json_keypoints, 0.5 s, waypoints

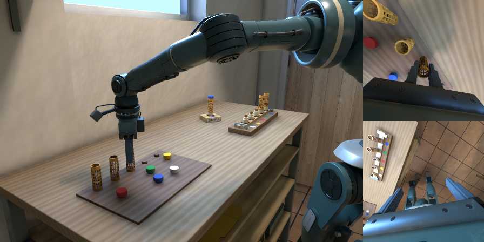R 399 -121 377, 0 0 -100, 0 -100 0, 110. L 78 725 55, 1 0 -100, 100 8 1, 24. Base. Camera -690 648 392, 95 -9 -29, -10 -100 0
{"right": {"points": [399.0, -120.7, 496.7, 399.2, -55.5, 376.8, 398.9, -185.5, 376.6]}, "left": {"points": [75.8, 724.7, 174.7, 99.5, 726.8, 55.1, 55.7, 723.4, 54.4]}, "base": [0.0, 0.0, 0.000]}

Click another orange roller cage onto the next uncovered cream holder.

{"left": {"points": [92.5, 705.0, 202.1, 114.9, 707.0, 82.4, 73.6, 703.8, 81.8]}, "base": [0.3, 0.0, 0.000]}
